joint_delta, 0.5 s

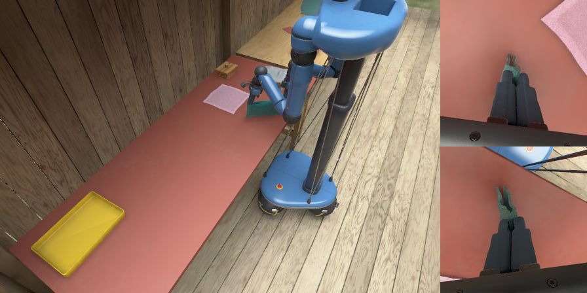R joints -48 -25 140 7 -104 13, 208 -29 938, 3 22 -98, -62 77 16, 6. L joints -26 -7 125 -12 -111 -121, 385 112 938, 20 11 -97, 61 -79 3, 6. Torso joints 737. Base. Camera -254 1407 2055, 39 -57 -73, -84 -54 -3

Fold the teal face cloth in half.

R480492495521535578502 L482508485479503455501 B500500500
